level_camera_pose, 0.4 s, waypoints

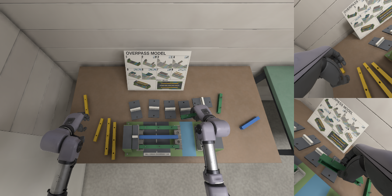R 281 800 204, -5 100 6, -17 -7 98, 8, tips 15 32 124, 21 55 126, 5 54 125, -12 43 55, -28 40 51. L -331 727 134, 0 100 -1, 0 -1 -100, 32, tips 15 -23 124, 23 -70 125, 5 -70 125, -11 -40 66, -27 -37 59. Base. Head 0 69. Camera 935, 0 93 36, 100 0 0
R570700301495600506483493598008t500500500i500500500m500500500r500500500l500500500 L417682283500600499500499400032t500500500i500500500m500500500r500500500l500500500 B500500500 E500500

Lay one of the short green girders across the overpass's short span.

R568691277492599510491490599000t502520493i499485494m500491496 Lt500501500l500499500 E499500
